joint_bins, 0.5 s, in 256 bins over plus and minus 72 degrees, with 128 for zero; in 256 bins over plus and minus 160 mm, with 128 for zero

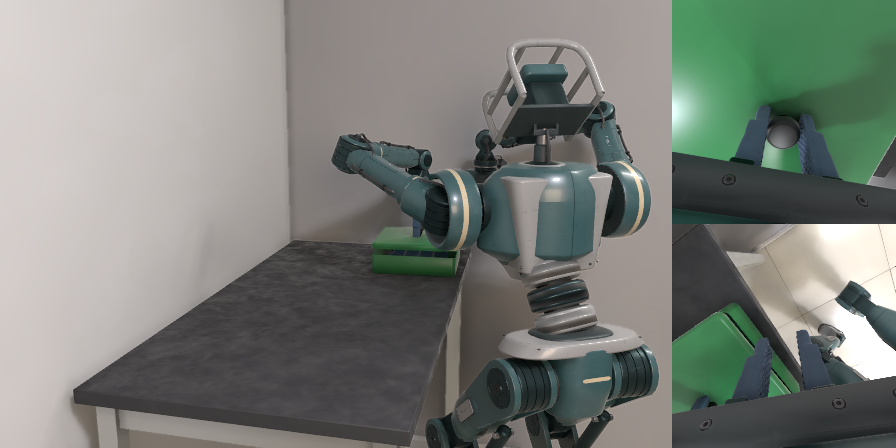R joints 128 22 -118 96 -56 77 109, 443 -74 933, 0 0 -100, -73 -68 -1, 26. L joints 114 29 -110 94 110 -81 -62, 474 119 881, 0 0 -100, 86 -52 -1, 28. Torso joints 248. Base. Camera -1320 834 1300, 95 -25 -20, -26 -97 -1

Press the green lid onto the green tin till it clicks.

128 128 128 128 128 128 128 60 124 129 127 129 125 131 128 1 128 128 128 128
